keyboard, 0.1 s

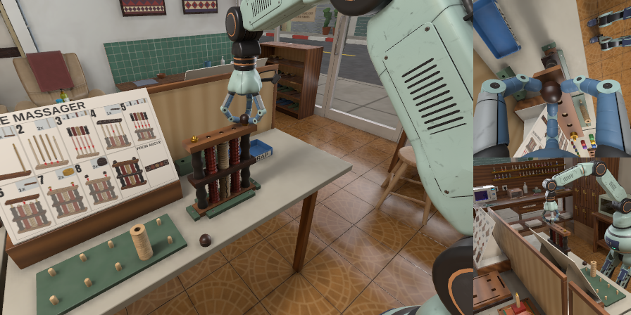R 19 283 659, 0 100 0, -25 0 -97, 33, tips 0 -26 132, 20 12 132, -21 12 132. Base. Camera 1360, -1 53 85, 100 2 0

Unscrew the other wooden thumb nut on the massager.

> e12 z3 middle -1 0 0
